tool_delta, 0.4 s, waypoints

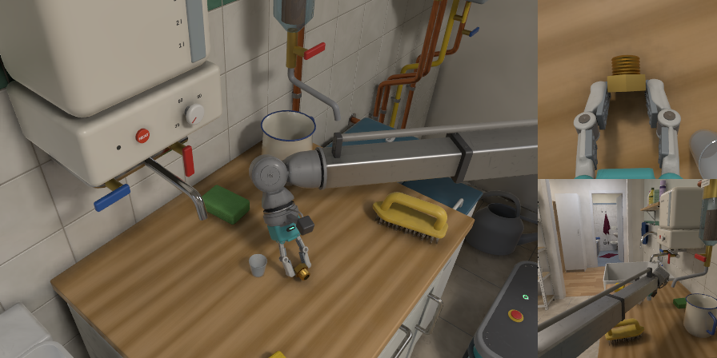R 66 730 611, 31 83 -47, -84 0 -55, 26. Camera 1613, 1 64 77, 100 -1 0

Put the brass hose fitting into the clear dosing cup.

R513503474481523483490
